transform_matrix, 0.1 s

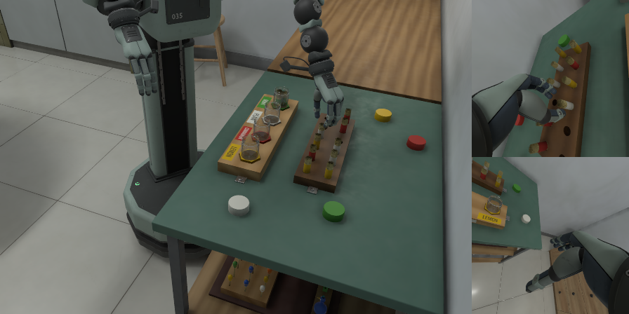R 492 -265 231, 0 0 -100, 100 0 0, 81, tips 13 -10 103, 18 89 104, 3 90 105, -11 90 102. L 623 159 84, -1 0 -100, -100 0 1, 33, tips 12 -16 105, 20 -62 106, 6 -62 105, -9 -34 55. Base. Camera 1320 -500 667, -69 39 -61, 48 88 3
right matrix: 0.000 1.000 -0.002 0.492 1.000 0.000 0.001 -0.265 0.001 -0.002 -1.000 0.231; gripper: 0.081; thumb: 0.013 -0.010 0.103; index: 0.018 0.089 0.104; middle: 0.003 0.090 0.105; ring: -0.011 0.090 0.102
left matrix: -0.004 -1.000 -0.005 0.623 -1.000 0.004 0.001 0.159 -0.001 0.005 -1.000 0.084; gripper: 0.033; thumb: 0.012 -0.016 0.105; index: 0.020 -0.062 0.106; middle: 0.006 -0.062 0.105; ring: -0.009 -0.034 0.055
base: 0.000 0.000 0.000

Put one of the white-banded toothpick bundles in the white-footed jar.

right matrix: 0.000 1.000 -0.003 0.492 1.000 0.000 0.001 -0.264 0.001 -0.003 -1.000 0.231
left matrix: -0.005 -1.000 -0.004 0.623 -1.000 0.005 0.001 0.160 -0.001 0.004 -1.000 0.081; gripper: 0.027; thumb: 0.012 -0.021 0.105; index: 0.020 -0.058 0.106; middle: 0.006 -0.058 0.105
